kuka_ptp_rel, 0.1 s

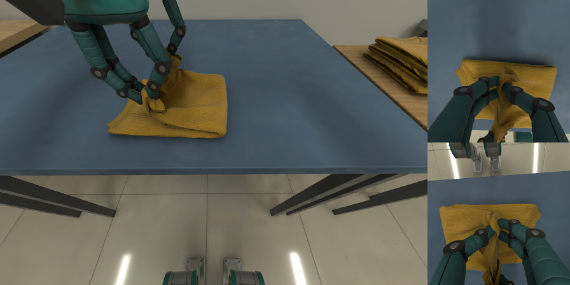R joints 87 12 -72 84 78 -90 -1, 378 112 91, 0 0 -100, 1 100 0, 1, tips 0 -13 145, 12 5 146, -12 4 147. L joints 81 40 -69 83 -98 88 -31, 508 107 90, -1 0 -100, 1 -100 0, 0, tips 0 13 145, 12 -4 147, -12 -4 147. Torso joints 483. Base. Head 0 55. Camera 180 0 228, 57 0 -82, 0 -100 0

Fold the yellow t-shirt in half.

R: PTP_REL {A1 -0.26, A2 -0.80, A3 -0.41, A4 -1.13, A5 -0.43, A6 0.52, A7 -0.33}
R: GRIP(0.0)
L: PTP_REL {A1 -0.60, A2 0.24, A3 -0.23, A4 -0.08, A5 -0.34, A6 -0.59, A7 -0.41}
L: GRIP(0.0)
